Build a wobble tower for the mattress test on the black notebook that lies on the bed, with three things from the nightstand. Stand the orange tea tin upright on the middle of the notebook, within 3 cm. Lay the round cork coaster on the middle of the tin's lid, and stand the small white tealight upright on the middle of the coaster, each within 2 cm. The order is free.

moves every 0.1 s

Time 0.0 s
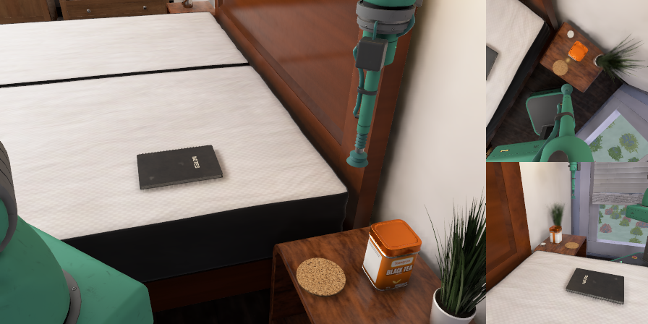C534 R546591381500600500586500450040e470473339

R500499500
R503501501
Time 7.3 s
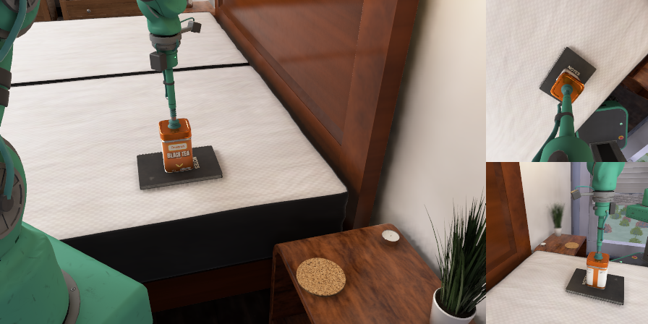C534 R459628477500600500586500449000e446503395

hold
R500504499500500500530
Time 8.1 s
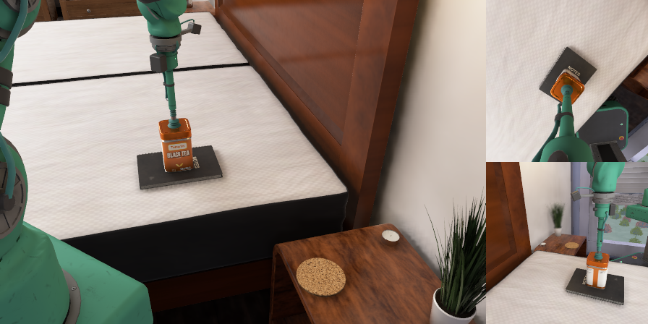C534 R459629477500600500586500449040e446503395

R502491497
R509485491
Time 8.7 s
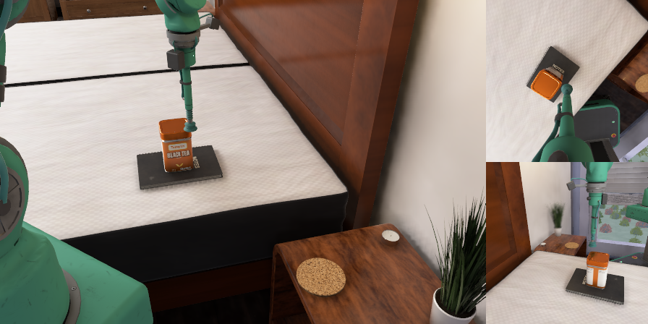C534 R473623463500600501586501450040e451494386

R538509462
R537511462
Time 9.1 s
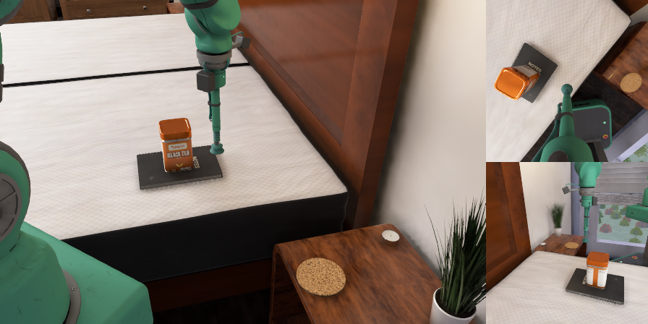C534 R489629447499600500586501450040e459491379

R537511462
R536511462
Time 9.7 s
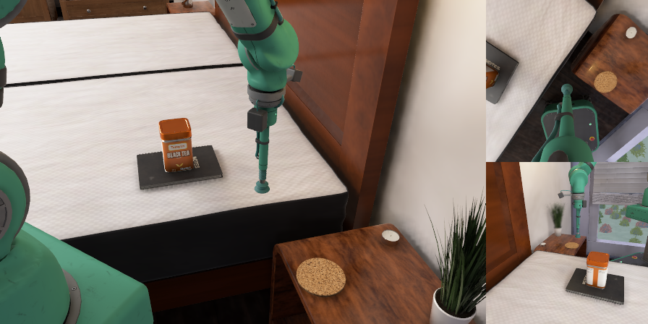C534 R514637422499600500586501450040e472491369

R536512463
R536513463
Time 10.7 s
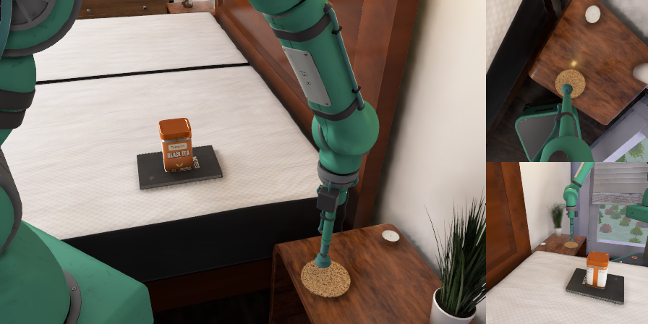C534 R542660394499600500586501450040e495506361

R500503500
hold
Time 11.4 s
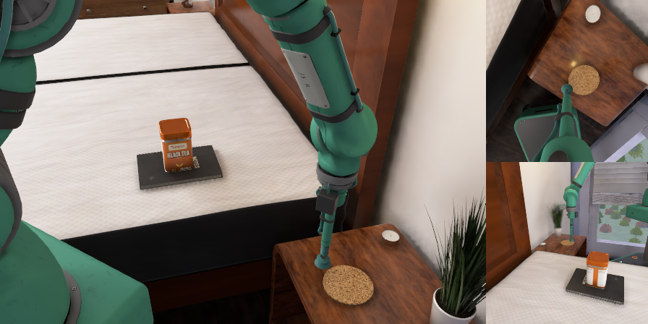C534 R542660394500600500586500449040e495506361

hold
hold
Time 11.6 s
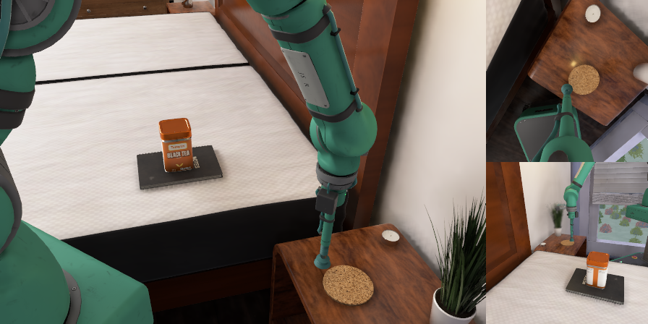C534 R542660394500600500586500450040e495506361

hold
R504499498
R510500496
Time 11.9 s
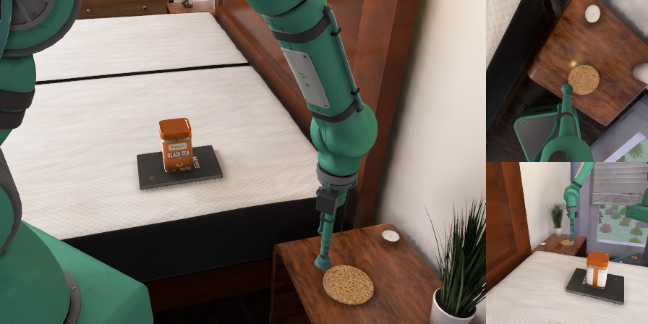C534 R542660393500600500586500450040e495506361

R517501493
R523503490
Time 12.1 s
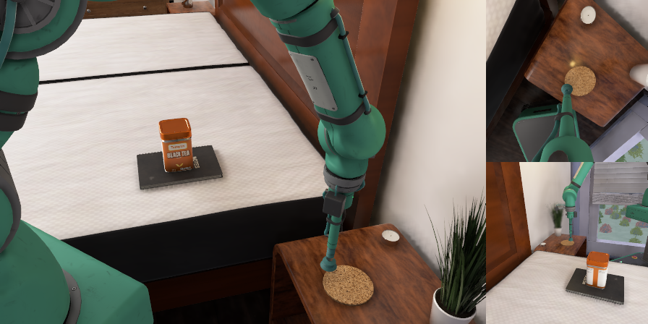C534 R546661392500600500586500450040e497507360

R524510490
R518518491
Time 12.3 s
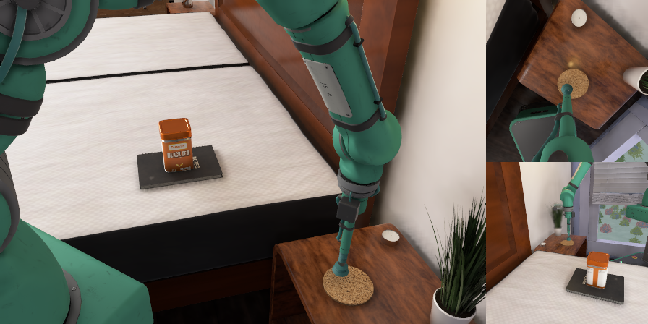C534 R551663390499600500586501450040e501510359

R511518495
R505513498500500499460
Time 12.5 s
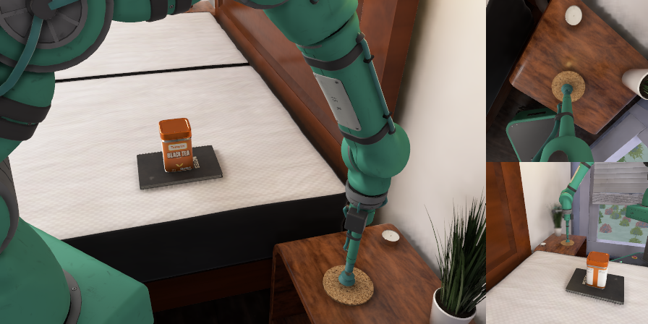C534 R554667388499600500586501450040e503514359

R501509499
R500506500
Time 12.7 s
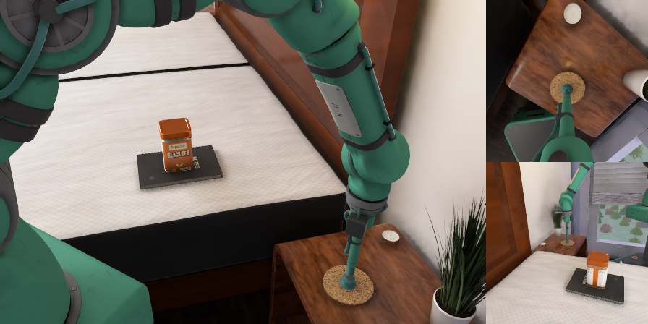C534 R555669388500600500586500449040e504516359

R500503500
hold
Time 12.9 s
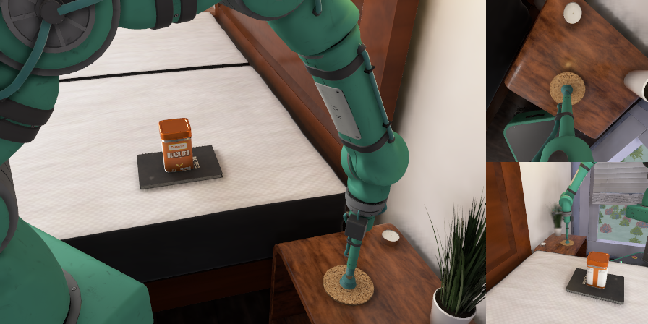C534 R555670388500600500586500449000e504517360

hold
hold
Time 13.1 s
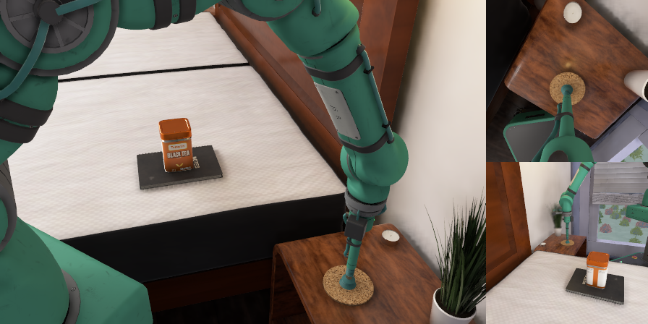C534 R555670388500600500586500449000e504517360

hold
R500501500
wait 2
R500494500
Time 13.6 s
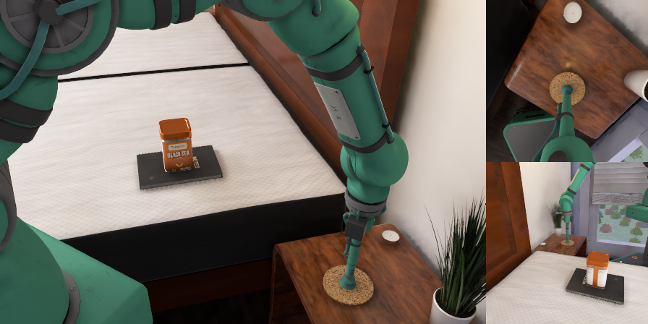C534 R555670388500600500586500449000e504517360

R500486500
R499472502
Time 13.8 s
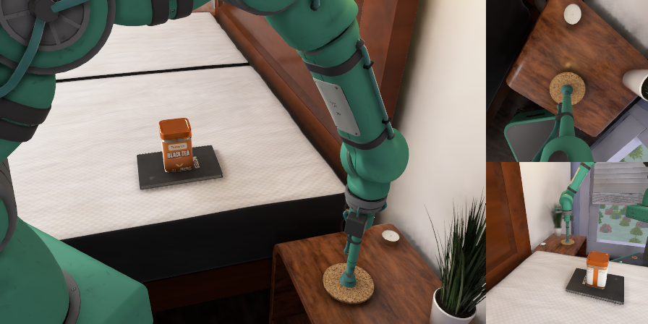C534 R554667388500600500586500449000e503515359

R498460504
R492454508
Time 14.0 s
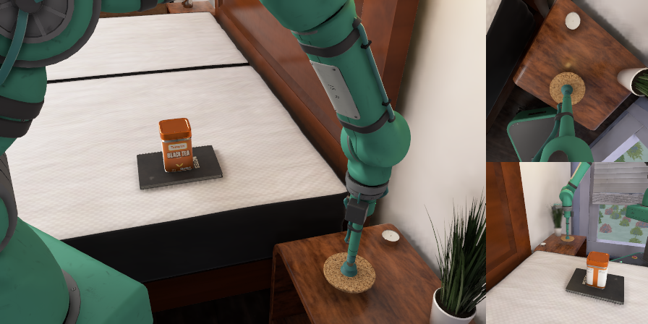C534 R554659389501600500586500449000e500508358

R486454514
R478458521
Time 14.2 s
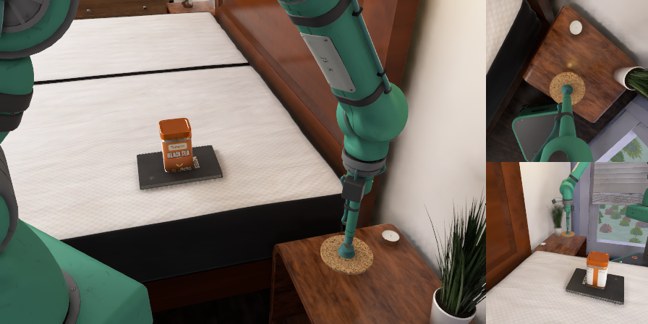C534 R551648392501600500586499450000e495501357

R472466526
R467475531
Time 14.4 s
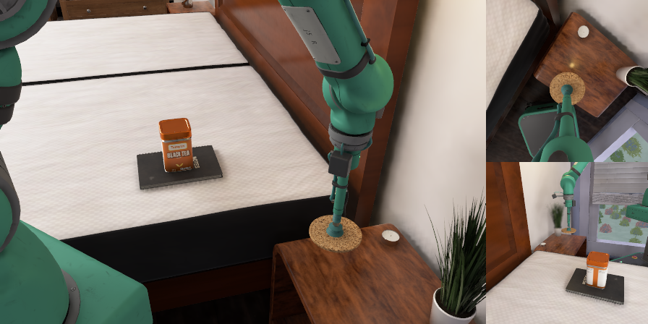C534 R544640398501600500586499449000e489496358

R464482534
R463487535
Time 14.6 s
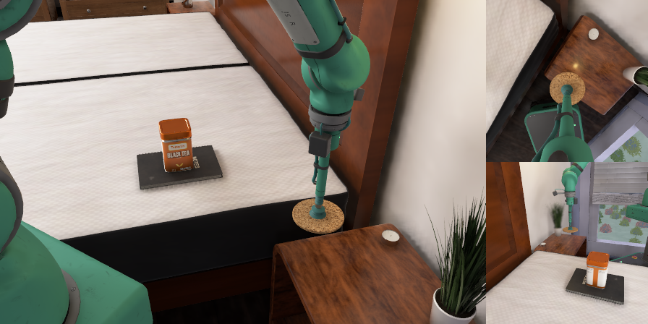C534 R536636405501600500586499450000e483493361

R463489535
R463489535
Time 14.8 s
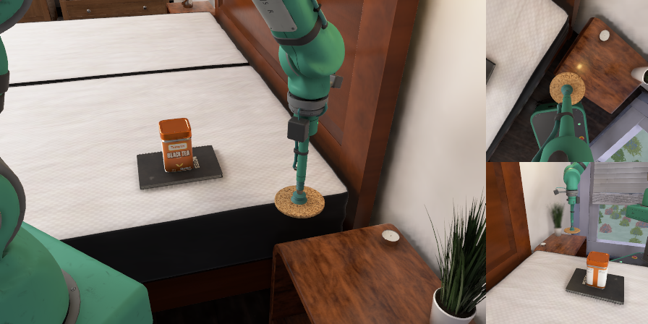C534 R528634413501600499586499449000e478491364

R462490535
R462490536
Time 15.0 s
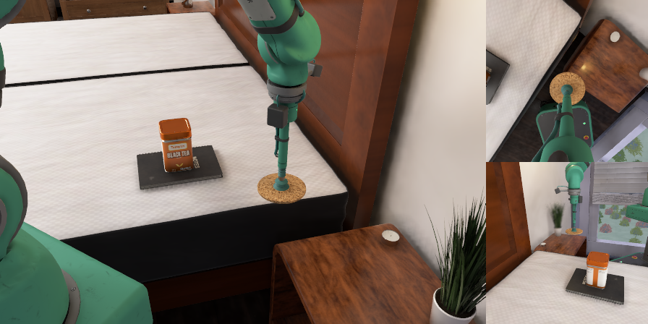C534 R519631421501600499586499449000e473490367

R463490536
R463489535
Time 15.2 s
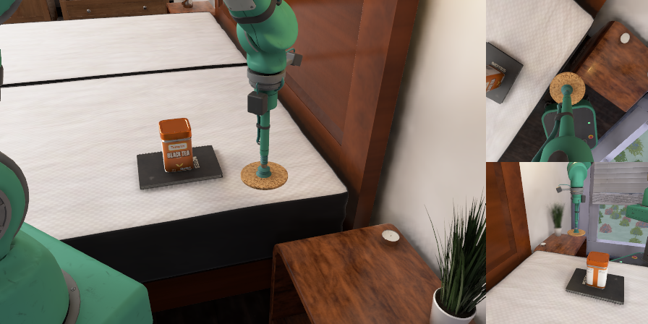C534 R511629429501600500586499449000e469489370

R462490535
R462490535
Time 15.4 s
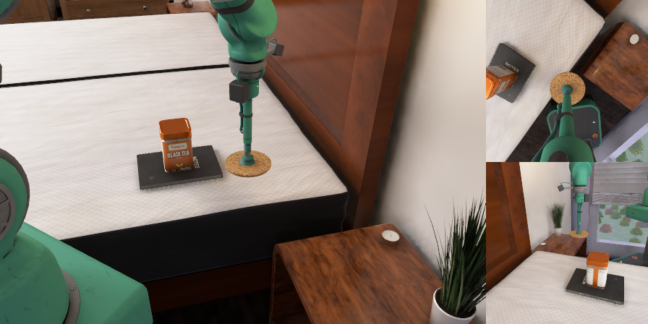C534 R502627436501600499586499450000e465489373

R462489535
R463489536
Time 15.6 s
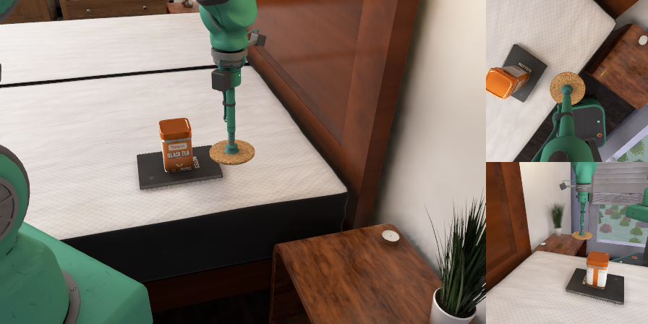C534 R493624444501600500586499449000e460489376

R463490536
R462490535
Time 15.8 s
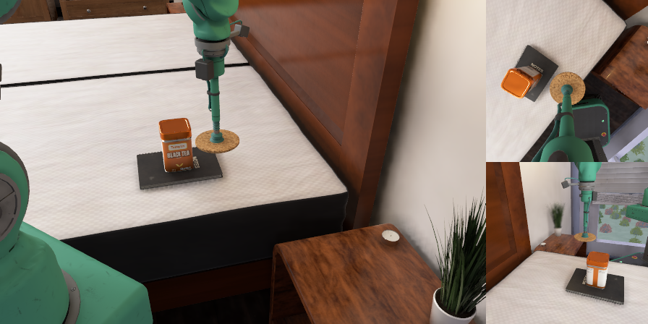C534 R485622452501600499586499449000e457490379

R462490535
R462492536
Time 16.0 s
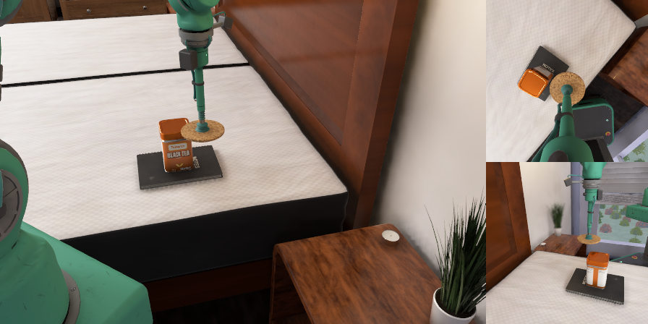C534 R476620460501600499586499449000e453492383

R463497535
R467505531
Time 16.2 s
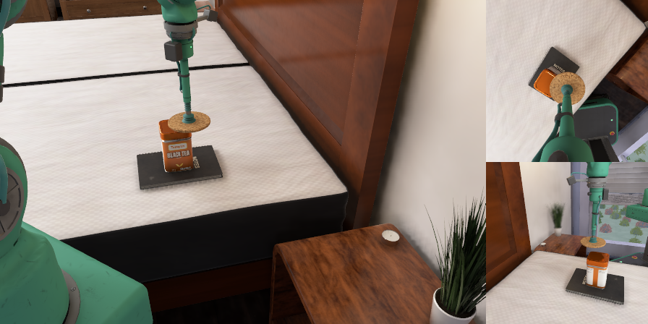C534 R468619468501600499586499449000e449495387

R472512526
R482516517
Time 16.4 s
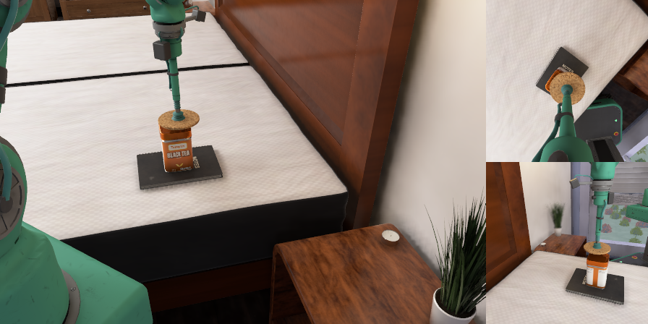C534 R461622474501600499586499449000e447498392

R492515509
R498512503
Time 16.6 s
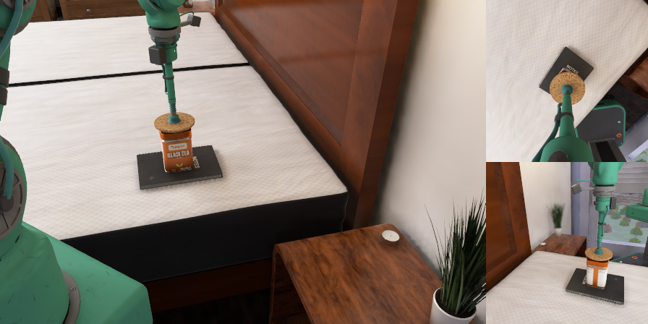C534 R459625476500600499586499449000e446501394

R500508501
R500504501
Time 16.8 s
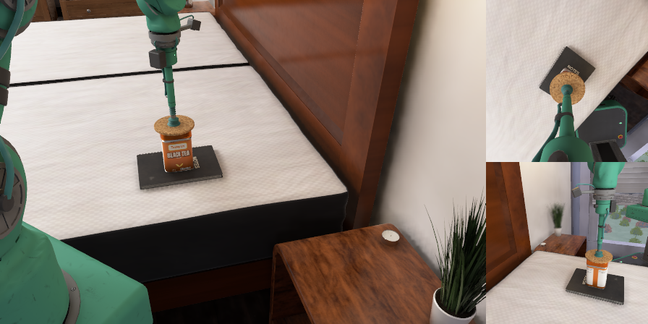C534 R459627476500600500586500449000e446502394

hold
hold
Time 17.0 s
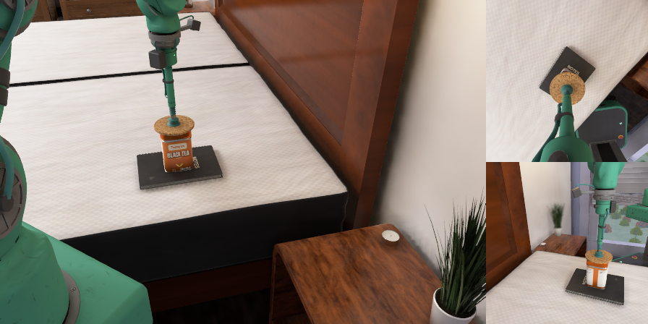C534 R459627476500600500586500449000e446502395

R501502500500500500530
hold
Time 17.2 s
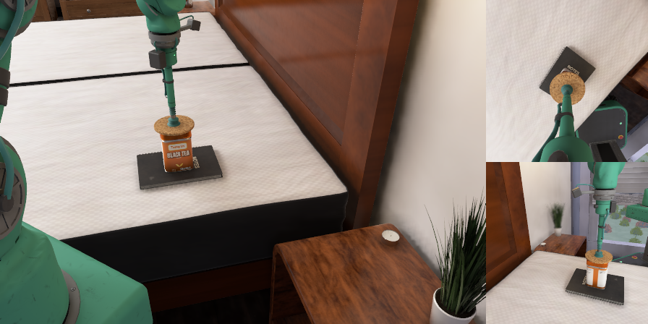C534 R459627476500600500586500449000e446502395

hold
hold
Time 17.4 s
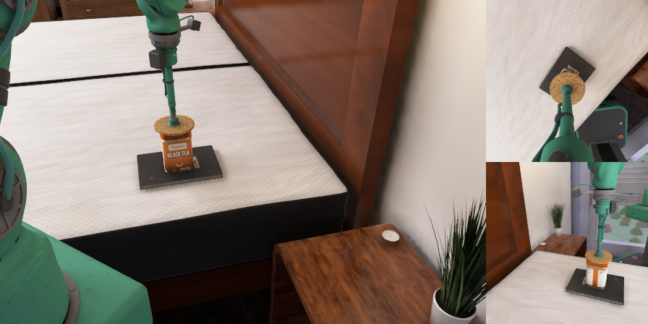C534 R459627477500600500586500449040e446502395

R500502499
hold
